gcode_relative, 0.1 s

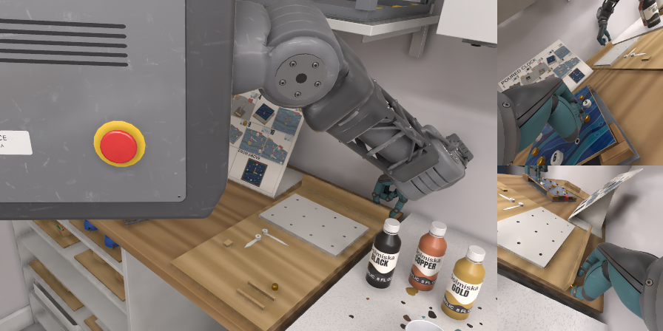R 436 -628 937, -7 9 -99, 76 65 1, 13, tips 15 27 124, 15 67 125, 6 43 74, -10 40 66. L 504 -12 956, 14 -29 -95, -38 87 -32, 0, tips 21 -44 80, 18 -46 124, 7 -44 74, -10 -40 66. Base. Camera -470 -133 1522, 89 -12 -45, -11 -99 6

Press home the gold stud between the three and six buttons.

T1 G91 G1 X-0.1 Y0.5 Z-3.3
